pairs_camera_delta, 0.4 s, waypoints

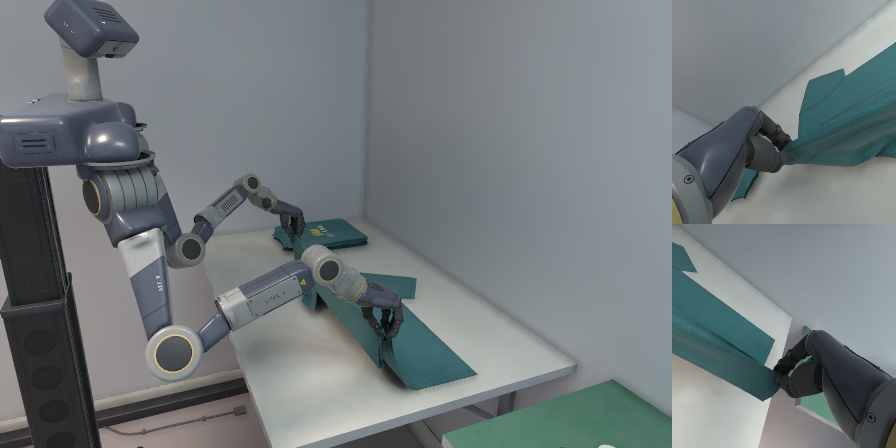R 104 228 1039, 16 90 39, 91 -29 29, 1, tips 16 35 125, 22 50 126, 7 52 126, -12 47 122, -27 48 110. L -133 40 1576, 17 91 39, -91 30 -30, 1, tips 16 -36 125, 22 -52 126, 5 -52 126, -13 -47 122, -27 -49 110. Base. Camera 1524, 1 -95 -32

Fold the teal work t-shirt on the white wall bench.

R: position x=-31 y=+39 z=+0 rotation rx=+1.8 ry=+1.4 rz=-4.1 grip=-1 thumb thumb_x=+3 thumb_y=+37 thumb_z=-18 index index_x=-3 index_y=-19 index_z=-9 middle middle_x=-1 middle_y=-12 middle_z=-7 ring ring_x=+0 ring_y=+0 ring_z=+0 little little_x=+0 little_y=+0 little_z=+0 | L: position x=-30 y=+38 z=+0 rotation rx=+2.3 ry=+1.5 rz=-4.2 grip=-1 thumb thumb_x=+3 thumb_y=-37 thumb_z=-18 index index_x=-3 index_y=+21 index_z=-10 middle middle_x=+0 middle_y=+10 middle_z=-5 ring ring_x=+0 ring_y=+0 ring_z=+0 little little_x=+0 little_y=+0 little_z=+0
